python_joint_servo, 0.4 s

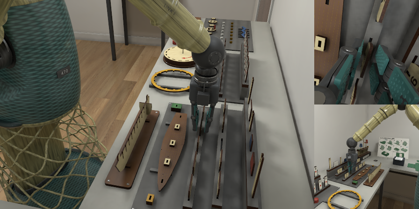R joints 138 -1 32 101 -29 -45 118, 706 57 46, 0 0 -100, 95 31 0, 22. Torso joints 486. Base. Camera 960 -615 591, -43 71 -56, 86 52 -1
arm.servo_j([2.405, -0.013, 0.554, 1.755, -0.503, -0.791, 2.064])
arm.gripper.move(0.022)
torso.move(0.486)
base.move(0.000, 0.000, 0.000)

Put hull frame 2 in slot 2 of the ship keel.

arm.servo_j([2.406, -0.013, 0.554, 1.758, -0.503, -0.790, 2.065])
arm.gripper.move(0.000)
